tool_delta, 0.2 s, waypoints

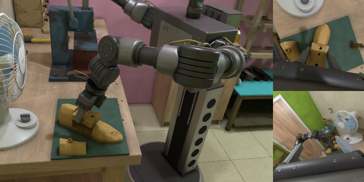R -74 175 1012, -10 15 -98, -93 34 14, 110. L -126 549 700, -33 94 13, 38 0 93, 54. Camera 623, 6 53 85, 99 -11 0

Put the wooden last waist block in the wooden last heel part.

R500500500 L498500506500500500479
